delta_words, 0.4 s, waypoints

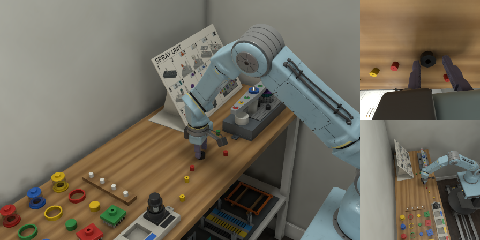R 26 782 1038, 0 100 1, 44 -1 90, 42. Base. Camera 807, -2 53 85, 100 4 0

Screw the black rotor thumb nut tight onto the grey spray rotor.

R down 9 tipaway 0 B500500500
